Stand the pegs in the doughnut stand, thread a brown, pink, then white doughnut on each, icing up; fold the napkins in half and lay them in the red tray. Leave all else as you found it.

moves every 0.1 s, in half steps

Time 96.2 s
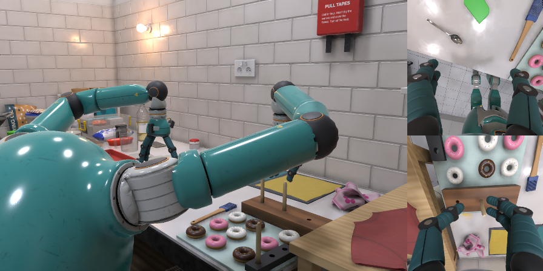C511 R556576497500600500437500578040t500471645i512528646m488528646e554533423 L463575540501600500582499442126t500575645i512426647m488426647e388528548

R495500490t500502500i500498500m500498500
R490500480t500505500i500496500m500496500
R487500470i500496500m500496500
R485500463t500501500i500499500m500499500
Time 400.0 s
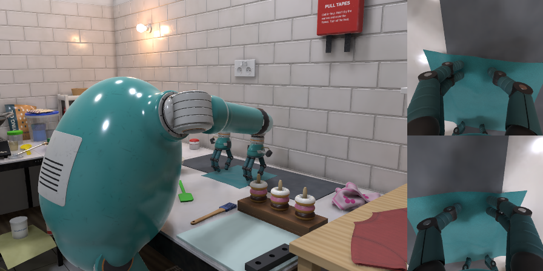C511 R554615613493600495424491436044t500467646i512528647m488528647e544544544 L522614652493600494576509565042t500531646i512472647m488472647e455543634

R489506490t500506499 L491504495t500496499
R490506492t500506499 L491504495t500495499
R492506493t500506499 L491504495
hold
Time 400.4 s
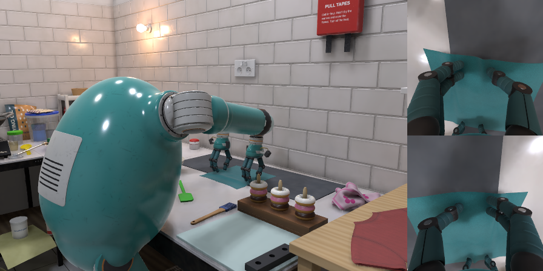C511 R552615612493600494424491436040t500470646i512528647m488528647e545544543 L520614650492600494576509565040t500529645i512472647m488472647e453543635

hold
hold
Li500511500m500511500
Li500510501m500510501
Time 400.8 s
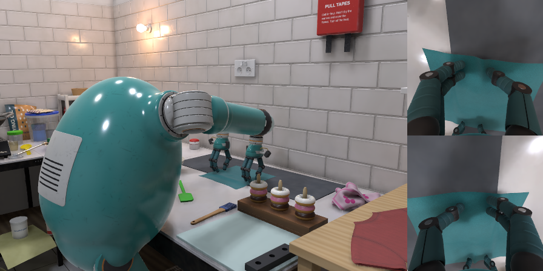C511 R552615612492600494424490436038t500472645i512528647m488528647e545544542 L520614650492600494576510565035t500528645i512477647m488476647e453543635

Rt500502500 Li500510500m500510500
Li500510499m500510499
hold
hold
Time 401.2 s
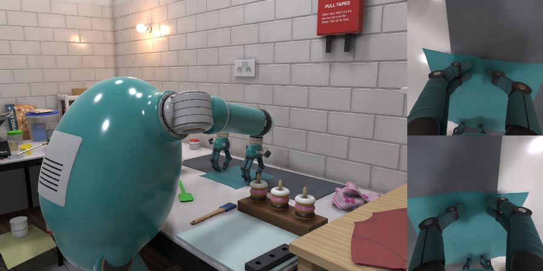C511 R552615612492600494424490436039t500472645i512528647m488528647e545544542 L520614650492600494576510565024t500528645i512487647m488487647e453543635

Rt500501500
Li500501500
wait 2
L498506499504500495500
L497508497508500488500
